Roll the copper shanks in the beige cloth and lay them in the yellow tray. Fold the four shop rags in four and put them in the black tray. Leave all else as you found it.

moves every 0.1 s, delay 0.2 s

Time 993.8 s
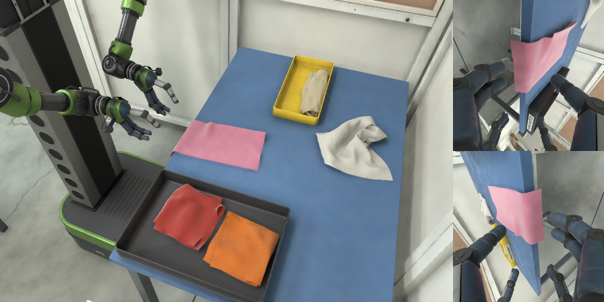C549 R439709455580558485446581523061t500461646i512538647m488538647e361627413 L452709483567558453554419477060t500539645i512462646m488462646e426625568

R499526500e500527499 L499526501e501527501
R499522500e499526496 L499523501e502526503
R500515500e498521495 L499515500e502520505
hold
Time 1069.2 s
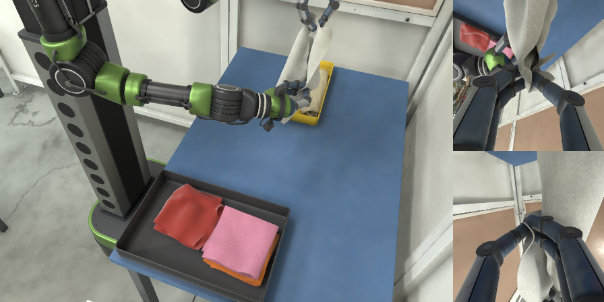C549 R551651434569523569430500571000t500495647i512505647m488505648e415624423 L553609445501591459600501506000t500509647i512492648m488493649e482617504

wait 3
R498498497498500501500 L499500501
R497497492495499503500 L499500502499501500500
R495495486492499505500 L499501503
R494493481489498506500 L499502504498500500500
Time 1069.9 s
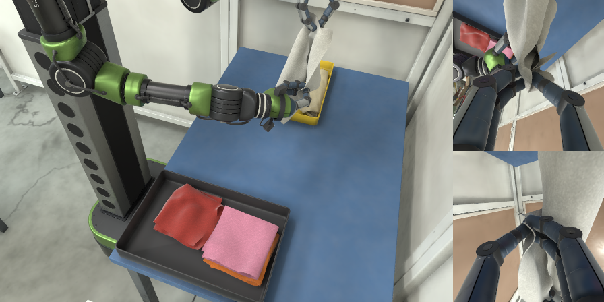C549 R551651434569524568429500571000t500496646i512505647m488505648e415624423 L553610445501591459600501506000t500509647i512492648m488493649e482617504

R492490477486498507500 L499503505
R492487474484498509500 L499504505498500501500
R492483473484498509500 L500504505498500501500
R492481473483498510500 L500505506498500501500
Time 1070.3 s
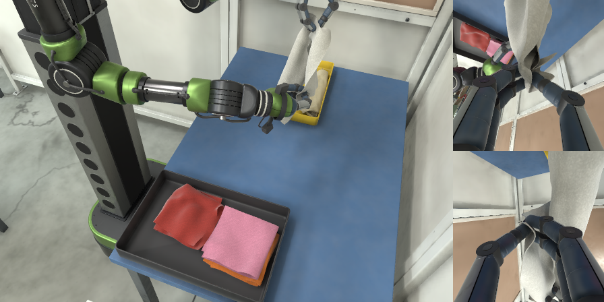C549 R549649428565537566428504569000t500496646i512505647m488505648e415624422 L553610446501591458600502506000t500509647i512492648m488493649e481617505

R492478475483498510500 L500505506498500501500
R492476477483498510500 L499504506498500501500
R493474480483497510500 L499504506
R493472482483497510500 L499504506498500500500
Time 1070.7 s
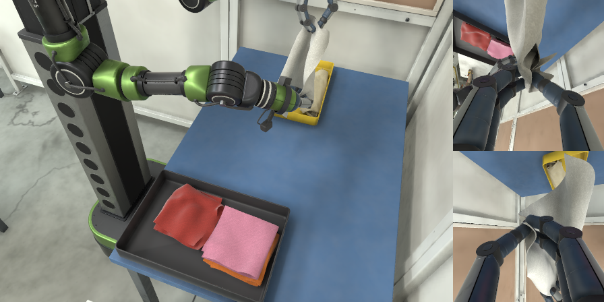C549 R546644419559555559425509566000t500496646i512505647m488505648e417624421 L553612448500590456600503506000t500509647i512492648m488493649e481618507

R494470485483497509500 L499504506498500500500
R494469487483498509500 L499504505498500500500
R496467490483498509500 L499504505498500501500
R496466493483498510500 L499504506498500501500
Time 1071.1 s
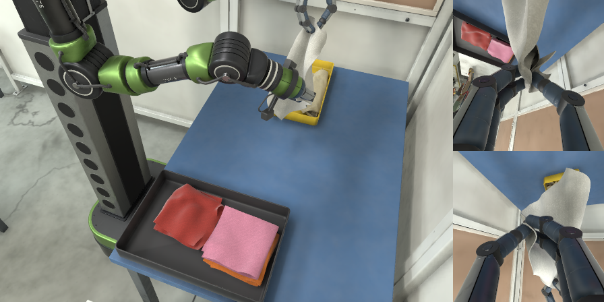C549 R544635413550571549422513562000t500496646i512505647m488505648e422623420 L553614450499589454600504506000t500509647i512492648m488493649e479619509

R497464496483497510500 L499504506498500501500
R497464498483497510500 L499504506498500501500
R498463502483497510500 L499504506498500501500
R498463504483498510500 L499505506498500500500
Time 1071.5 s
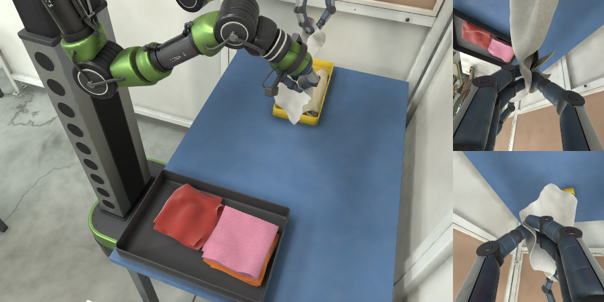C549 R543625410541584535419516557000t500496646i512505646m488505648e430622418 L553615451498588452600505505000t500509647i512492648m488493648e478619510

R499463507483498510500 L500505506498500500500
R499464510483497510500 L499504506498500500500
R500466513484497509500 L499504505498500501500
R501469514486498508500 L499504505498500501500
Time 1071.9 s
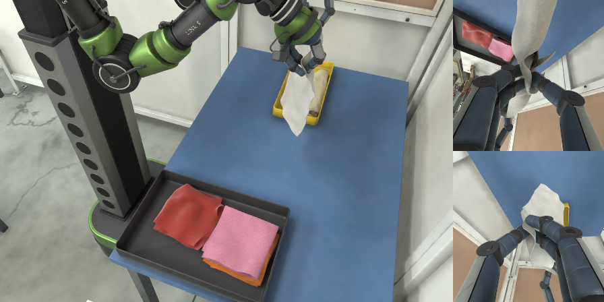C549 R542613411530594519416517552000t500497646i512504646m488505648e442618419 L553617453498587450600506505000t500509647i512492648m488493648e476620512

R501474512489499506500 L499503504
R500480510491499505500 L499502504
R499488506
R499493503497499502500
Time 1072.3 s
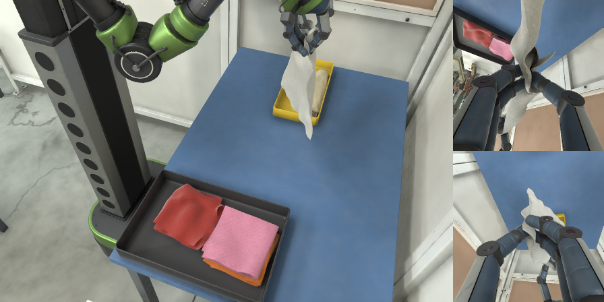C549 R543604415522598504413517547000t500497646i512504646m488505648e453613422 L553618454497585448600507505000t500509647i512492648m488493648e475621513

hold
hold
hold
R498499500
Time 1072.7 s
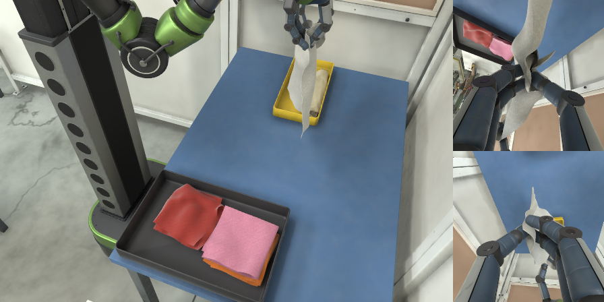C549 R543602416519598501413517545000t500497646i512504646m488505648e456612424 L553618455497585448600507505000t500509647i512492648m488493648e475621514

hold
L499500500t500474486i500520490m500521489
L498501499t500485491i500511493m500512493
Lt500503497i500496497m500495497
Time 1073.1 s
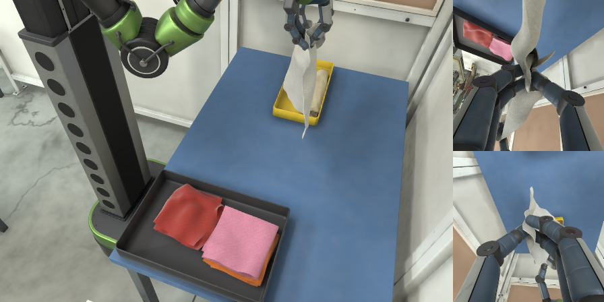C549 R543602416519598501412517545000t500497646i512504646m488505648e456612424 L553619455497585448600507505000t500509647i512492648m488493648e475621514

L498502498t500515499i500486499m500485499
L498502497t500517500i500485500m500484500
L498503496t500515500m500486500
L498503496t500505500i500495500m500494500
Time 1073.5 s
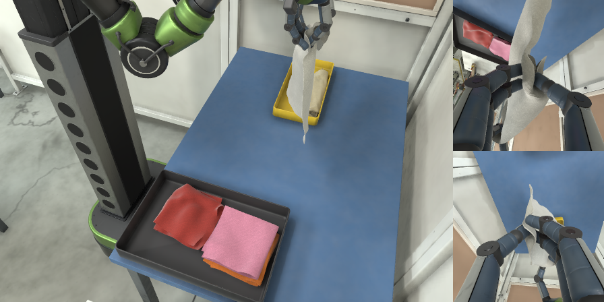C549 R543602416519598501412517545000t500497646i512504646m488505648e456612424 L553619454497585448600507505015t500516645i512484646m488485647e475621514

L498503497i500499500m500499500
L498502498
Lt500499500
L498500499
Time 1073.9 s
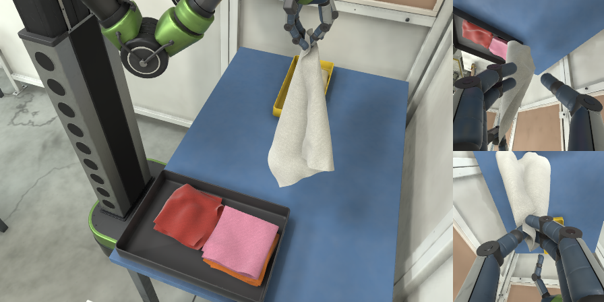C549 R543602416519598501413517545000t500497646i512504646m488505648e456612424 L553620453497585448600507505032t500525645i512476647m488476647e474621514

hold
hold
hold
hold
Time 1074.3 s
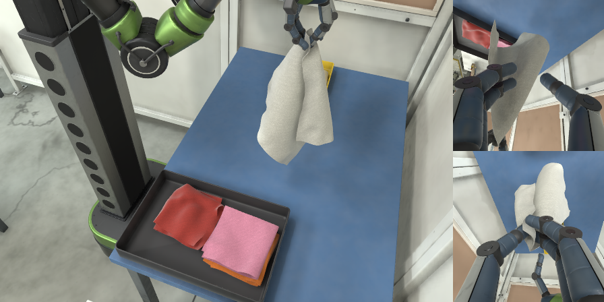C549 R543602416519598501412517545000t500497646i512504646m488505648e456612424 L553621453497585448600507505031t500525645i512476647m488477647e474621514

hold
L498499500
hold
hold
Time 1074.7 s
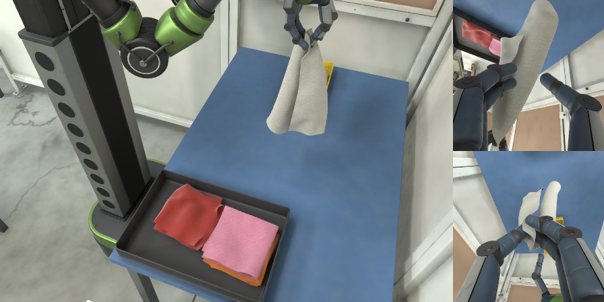C549 R543602416519598501412517545000t500497646i512504646m488505648e456612424 L553621453497585448600507505031t500525645i512476647m488477647e474621514

hold
hold
hold
hold
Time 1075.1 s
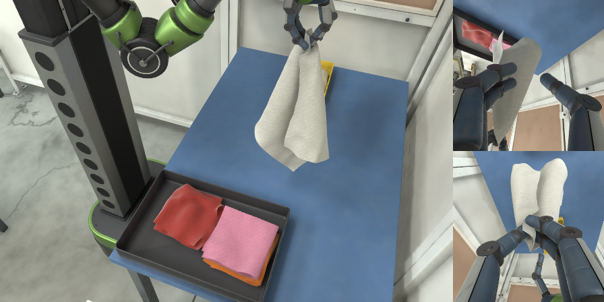C549 R543602416519598501412517545000t500497646i512504646m488505648e456612424 L553621453497585448600507505031t500525645i512476647m488477647e474621514

L498497507497499501500
L497495515495498502500
L495496524491496503500
L493499529489495504500
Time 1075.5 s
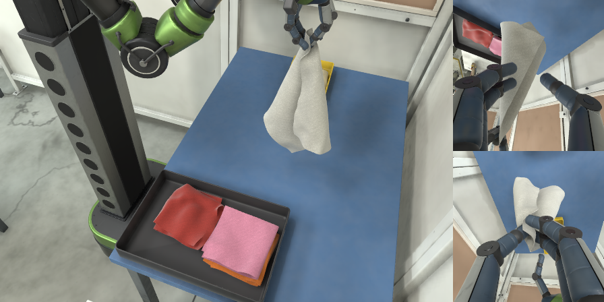C549 R543602416519598501412517545000t500497646i512504646m488505648e456612424 L553620453496585447600508505031t500525645i512476647m488477647e474621514

L491506528487495502500
L489514523487495500500
L487523515487495497500
L485531508487494495500
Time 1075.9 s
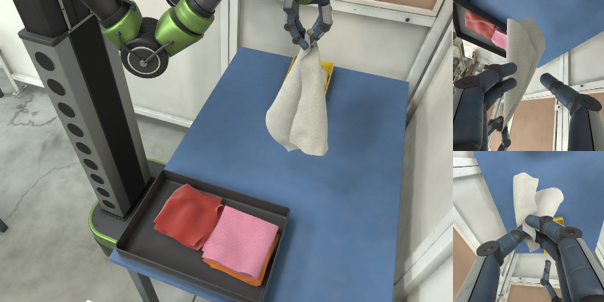C549 R543602416519598501412517545000t500497646i512504646m488505648e456612424 L551621462497577437599512509031t500525645i512476647m488477647e469623519

L483538503487494493500
L482543499487494493500
L481545498488494493500
L482546497488494493500
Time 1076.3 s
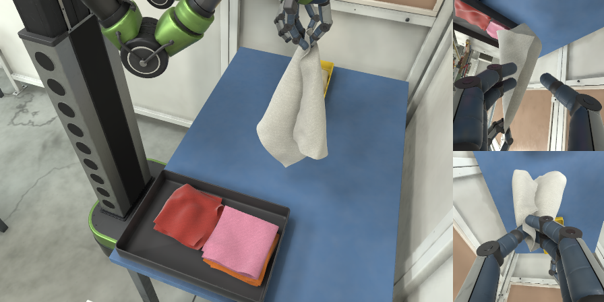C549 R543602416519598501412517545000t500497646i512504646m488505648e456612424 L547631464505567426599508514031t500525645i512477647m488477647e452625525

L482546497487495492500
L483546497487495493500
L485540498489495494500
L488531499492495495500
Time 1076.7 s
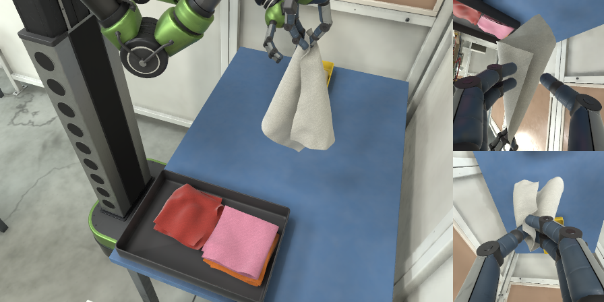C549 R543602416519598501412517545000t500497646i512504646m488505648e456611424 L542645463514556418598503519031t500525645i512477647m488477647e436623530

L492518499495497497500
L495509500
hold
hold
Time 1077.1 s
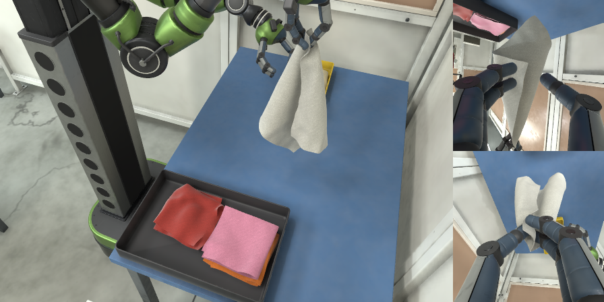C549 R543602416519598501412517545000t500497646i512504646m488505648e456611424 L538655462520547414597500523031t500525645i512477647m488477647e428621533

hold
hold
hold
hold
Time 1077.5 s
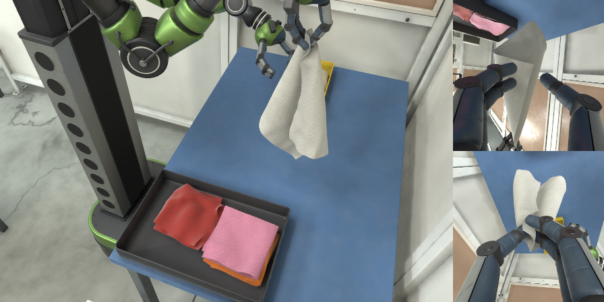C549 R543602416519598501412517545000t500497646i512504646m488505648e456611424 L538656463520547414597500523031t500525645i512477647m488477647e428621533

hold
hold
hold
hold
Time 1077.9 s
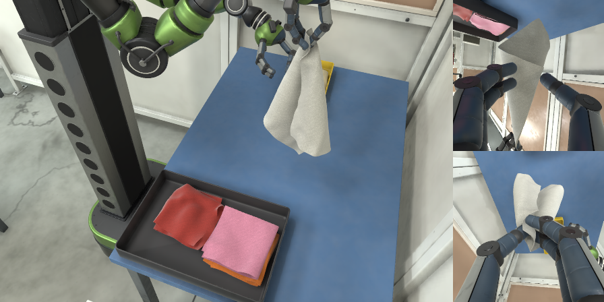C549 R543602416519598501412517545000t500497646i512504646m488505648e456611424 L538655463520547414597500523031t500525645i512477647m488477647e428621533

hold
hold
hold
hold
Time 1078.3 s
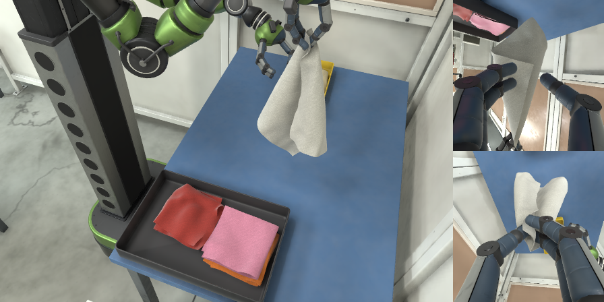C549 R543602416519598501412517545000t500497646i512504646m488505648e456611424 L538655463520547414597500523031t500525645i512477647m488477647e428621533

hold
hold
hold
hold
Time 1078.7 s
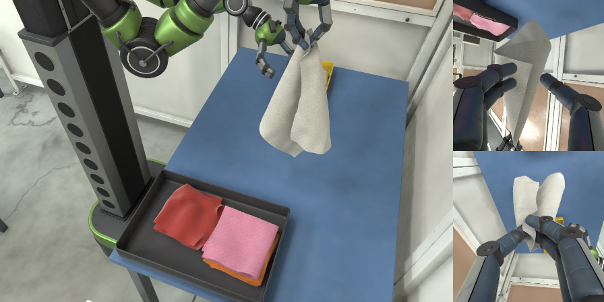C549 R543602416519598501412517545000t500497646i512504646m488505648e456611424 L538655463520547414597500523031t500525645i512477647m488477647e428621533

hold
hold
hold
hold
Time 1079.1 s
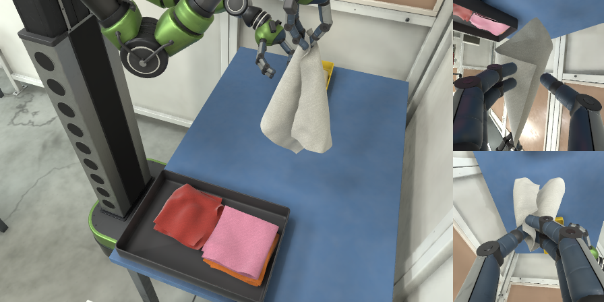C549 R543602416519598501412517545000t500497646i512504646m488505648e456611424 L538655463520547414597500523031t500525645i512477647m488477647e428621533

hold
hold
hold
hold
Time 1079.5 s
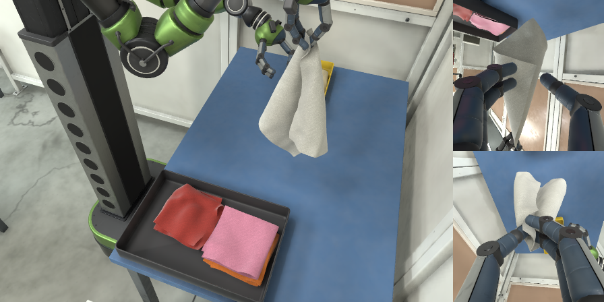C549 R543602416519598501412517545000t500497646i512504646m488505648e456611424 L538655463520547414597500523031t500525645i512477647m488477647e428621533

hold
hold
hold
hold
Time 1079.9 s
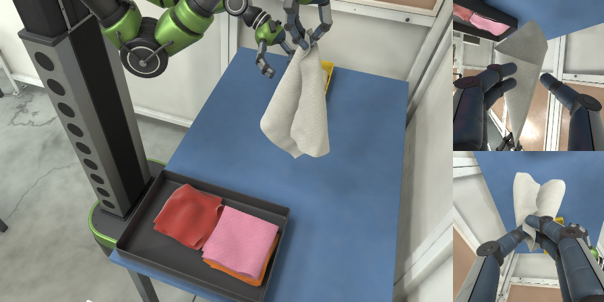C549 R543602416519598501412517545000t500497646i512504646m488505648e456611424 L538655463520547414597500523031t500525645i512477647m488477647e428621533

hold
hold
hold
hold
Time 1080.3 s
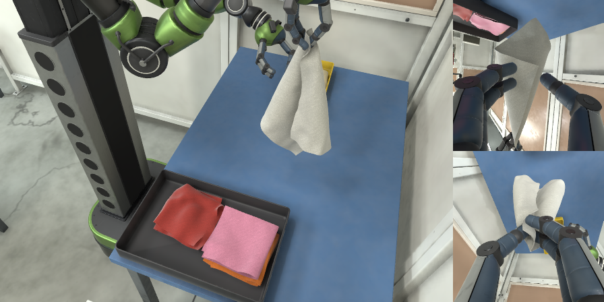C549 R543602416519598501412517545000t500497646i512504646m488505648e456611424 L538655463520547414597500523031t500525645i512477647m488477647e428621533

hold
hold
hold
hold
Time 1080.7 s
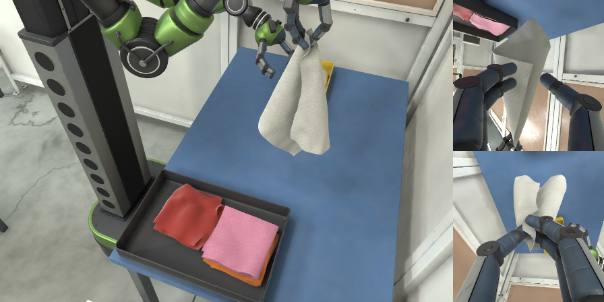C549 R543602416519598501412517545000t500497646i512504646m488505648e456611424 L538655463520547414597500523031t500525645i512477647m488477647e428621533

hold
hold
hold
hold
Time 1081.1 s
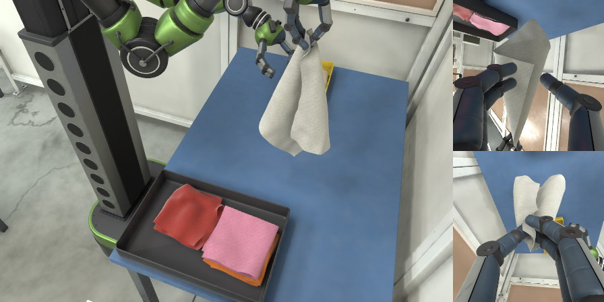C549 R543602416519598501412517545000t500497646i512504646m488505648e456611424 L538655463520547414597500523031t500525645i512477647m488477647e428621533

hold
hold
hold
hold
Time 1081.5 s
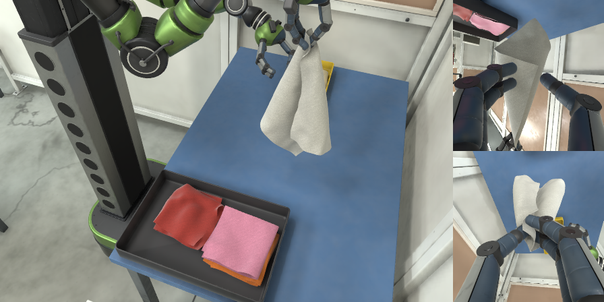C549 R543602416519598501412517545000t500497646i512504646m488505648e456611424 L538655463520547414597500523031t500525645i512477647m488477647e428621533

hold
hold
hold
hold
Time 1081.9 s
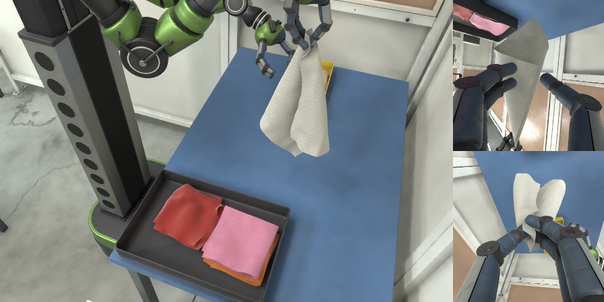C549 R543602416519598501412517545000t500497646i512504646m488505648e456611424 L538655463520547414597500523031t500525645i512477647m488477647e428621533

hold
hold
hold
hold
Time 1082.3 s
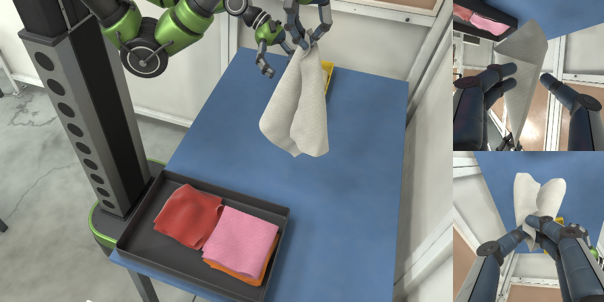C549 R543602416519598501412517545000t500497646i512504646m488505648e456611424 L538655463520547414597500523031t500525645i512477647m488477647e428621533

hold
hold
hold
hold
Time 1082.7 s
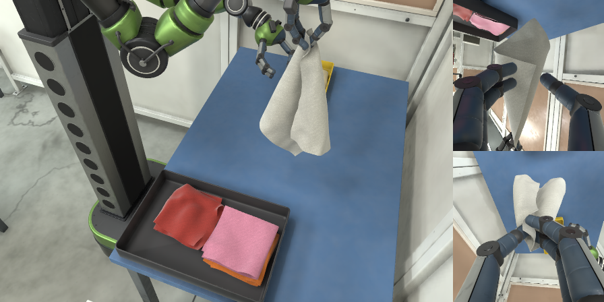C549 R543602416519598501412517545000t500497646i512504646m488505648e456611424 L538655463520547414597500523031t500525645i512477647m488477647e428621533

hold
hold
hold
hold
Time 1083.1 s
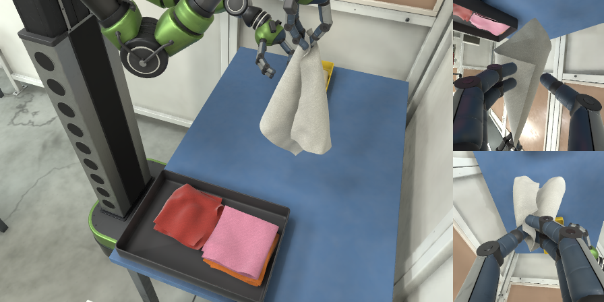C549 R543602416519598501412517545000t500497646i512504646m488505648e456611424 L538655463520547414597500523031t500525645i512477647m488477647e428621533

hold
hold
hold
hold
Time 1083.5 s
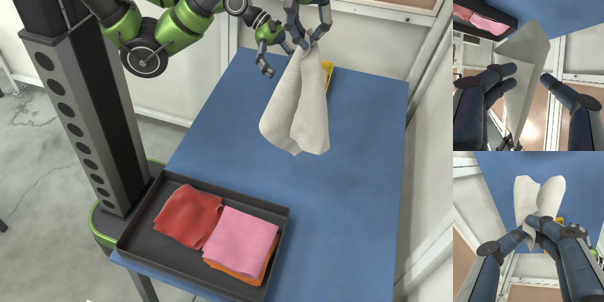C549 R543602416519598501412517545000t500497646i512504646m488505648e456611424 L538655463520547414597500523031t500525645i512477647m488477647e428621533

hold
hold
hold
hold
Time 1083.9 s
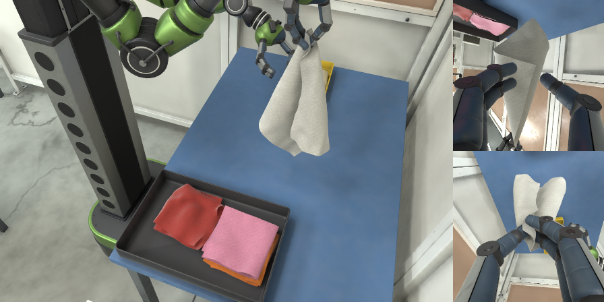C549 R543602416519598501412517545000t500497646i512504646m488505648e456611424 L538655463520547414597500523031t500525645i512477647m488477647e428621533

hold
hold
hold
hold
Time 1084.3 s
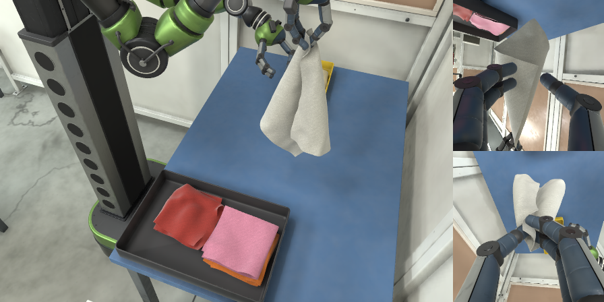C549 R543602416519598501412517545000t500497646i512504646m488505648e456611424 L538655463520547414597500523031t500525645i512477647m488477647e428621533

hold
hold
hold
hold
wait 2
